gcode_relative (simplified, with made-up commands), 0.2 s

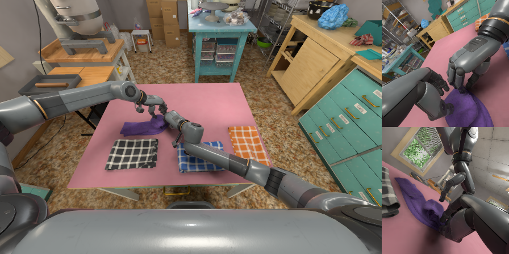R 545 122 143, 40 34 -85, 64 56 52, 6, tips 17 35 123, 25 58 125, 6 58 125, -14 59 121. L 576 169 182, -3 2 -100, -67 74 3, 29, tips 17 -24 123, 26 -70 124, 6 -70 124, -15 -70 121. Base. Head 0 54. Camera 123 0 695, 58 0 -81, 0 -100 0

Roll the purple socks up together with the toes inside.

T1 G91 G1 X0.0 Y0.0 Z0.0 A0.0 B0.0 C0.0 S6.6
T2 G91 G1 X4.6 Y-5.2 Z-3.5 A4.0 B3.6 C0.6 S29.6
